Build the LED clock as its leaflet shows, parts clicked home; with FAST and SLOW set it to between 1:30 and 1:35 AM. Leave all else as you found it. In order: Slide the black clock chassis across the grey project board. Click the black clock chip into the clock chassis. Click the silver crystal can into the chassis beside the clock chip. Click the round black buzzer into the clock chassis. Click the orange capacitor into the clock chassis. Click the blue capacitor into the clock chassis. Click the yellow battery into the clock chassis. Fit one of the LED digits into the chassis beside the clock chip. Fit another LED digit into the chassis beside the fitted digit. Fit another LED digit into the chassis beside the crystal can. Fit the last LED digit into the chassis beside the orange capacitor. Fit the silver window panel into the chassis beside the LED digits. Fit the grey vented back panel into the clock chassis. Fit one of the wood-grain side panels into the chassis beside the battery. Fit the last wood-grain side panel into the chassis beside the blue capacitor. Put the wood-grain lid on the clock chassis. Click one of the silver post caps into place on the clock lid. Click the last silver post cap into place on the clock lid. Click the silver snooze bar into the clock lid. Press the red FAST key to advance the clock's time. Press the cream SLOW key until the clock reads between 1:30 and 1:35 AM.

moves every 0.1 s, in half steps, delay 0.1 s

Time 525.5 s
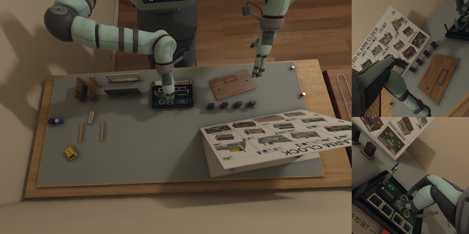C575 R486654314500600491503491400008t513524605i513554605m505536561e414589346 L563632338500600500505500600081t513522597i518400598m504399599e610583420

R497510502
R497512502
R497514502
R497516499
R497516499t500498500
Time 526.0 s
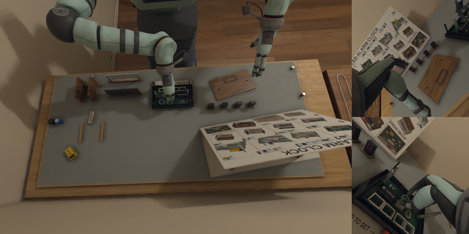C575 R486655314500600490503490401007t513526604i513554605m505536562e414590346 L563632338500600500505500600081t513522597i518400598m504399599e610583420

hold
R496516498t500497501
R496510498t501496501
R496502498
R497490499
R497480502t501497501
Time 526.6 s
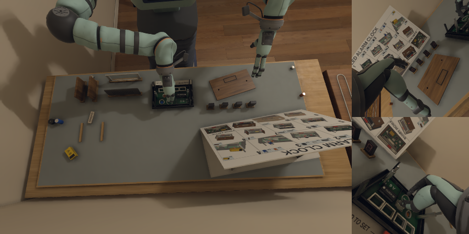C575 R486655314500600491503491400008t512525604i513554605m505536562e414591346 L563633338500600500505500600081t513522597i518400598m504399599e610583420

R498472504t500500501
R498470504t500501500
R498478504t500502500
hold
R498496501
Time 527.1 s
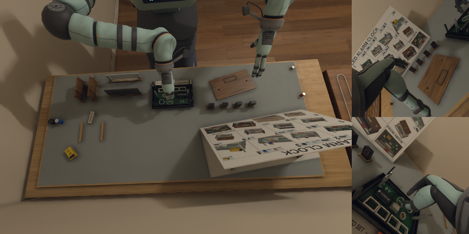C575 R486650314500600490503490401009t513523605i513554605m505536562e413587346 L563632338500600500505500600081t513522597i518400598m504399599e610583420

hold
hold
hold
R498480501
R498464501
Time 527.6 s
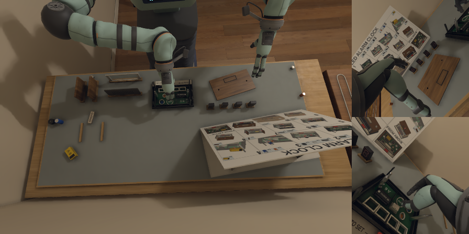C575 R486649314500600490503490401008t513524605i513554605m505536562e413587346 L563632338500600500505500600081t513522597i518400598m504399599e610583420

R494456501
R489454502t499497500i500503500
R476460498t499492500i500508500
R456472494502502499500t499491500i500509500
R434482491502504499500t500494500
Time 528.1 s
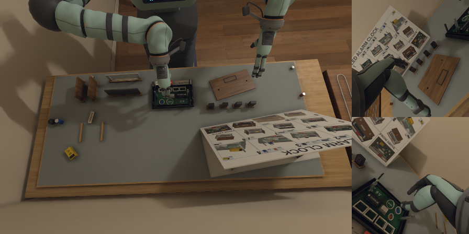C575 R481638313500600491503491400018t512518605i513561605m505536562e407581350 L563632338500600500505500600081t513522597i518400598m504399599e610583420

R413490488
R403494487503504501500
R398496487
R397498485503504501500
R397498485503504501500
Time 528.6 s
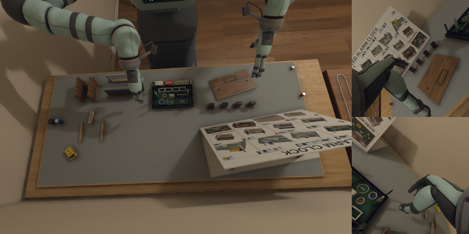C575 R458637309500600492500492400022t513516605i513564605m505536562e388582356 L563632338500600500505500600081t513522597i518400598m504399599e610583420

R397498485503504501500
R398498482503504501500
R398498482503504501500
R397498485503504501500
R397498485501504502500
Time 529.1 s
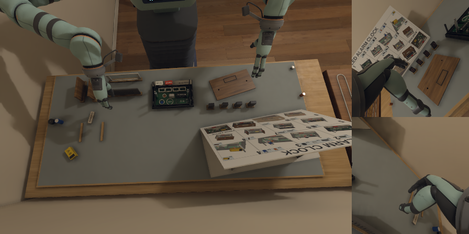C575 R429637304500600495496495400022t513516605i513564605m505536562e369585370 L563632338500600500505500600081t513522597i518400598m504399599e610583420

R399498484500504500500
R399498484502504499500
R397498485503504501500
R398498487503504501500
R400498486502504499500
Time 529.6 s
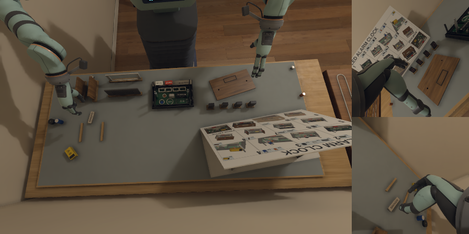C575 R400638299500600497493497400022t513516605i513564605m505536562e358587383 L563632338500600500505500600081t513522597i518400598m504399599e610583420

R399498484500504500500e490498522
R399502484501504502500
R407506486501504502500
R416512488501504502500
R427518491501504502500
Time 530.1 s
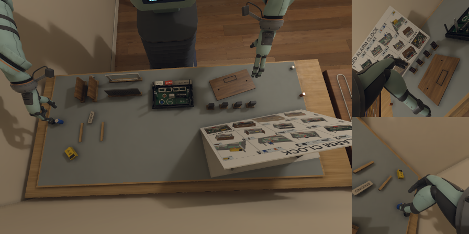C575 R373639295501600498490498401022t513516605i513564605m505536562e355588390 L563632338500600500505500600081t513522597i518400598m504399599e610583420

R436524492500504500500
R449530493500502500500
R461534493501502502500
R475536497
R486536499500502500500
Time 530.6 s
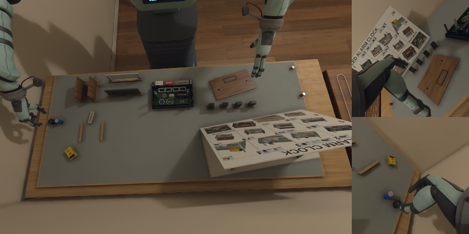C575 R358649292500600500487500401022t513516605i513564605m505536562e354592388 L563632338500600500505500600081t513522597i518400598m504399599e610583420

R494530501
R499520503
R501508502
R501500502
hold
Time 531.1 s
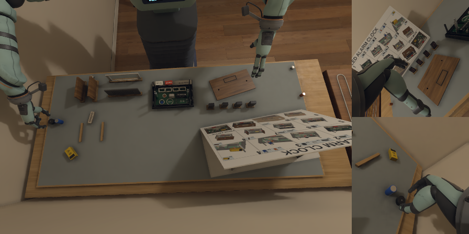C575 R357655292501600500487500401022t513516605i513564605m505536562e354594387 L563632338500600500505500600081t513522597i518400598m504399599e610583420

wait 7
R503496501
hold
hold
hold
R500510504
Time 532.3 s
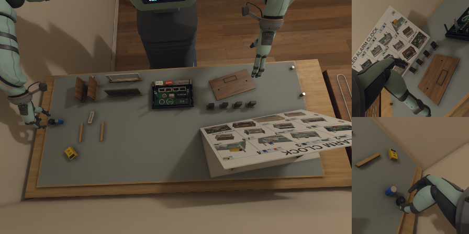C575 R357655292500600500487500401022t513516605i513564605m505536562e354594387 L563632338500600500505500600081t513522597i518400598m504399599e610583420

R501522506501502502500
R500522504
R501518502
R501510502
hold
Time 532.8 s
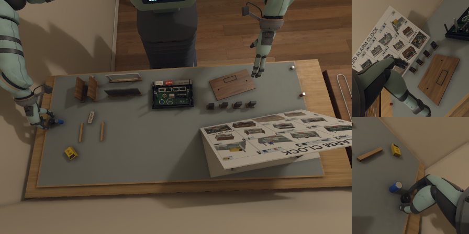C575 R357661292500600500486500401022t513516605i513564605m505536562e354595386 L563632338500600500505500600081t513522597i518400598m504399599e610583420

hold
Rt500505500i500497500
Rt500507500i500495500
Ri500495500
Rt500506500i500495500
Rt500505500i500495500
